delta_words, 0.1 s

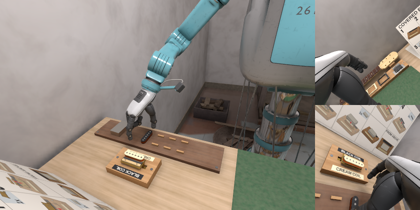R -73 343 451, 0 100 1, -79 0 -61, 51, tips 15 2 124, 15 92 125, 6 44 74. L 295 -5 180, 0 100 0, 45 0 90, 96, tips 15 12 123, 21 -106 124, 4 -106 125. Base. Camera 414, -3 48 87, 100 7 0

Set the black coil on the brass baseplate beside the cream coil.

R right 5 down 4 away 22 ccw 17 open 1t500499500i500500500m500500500 L right 0 B500500500
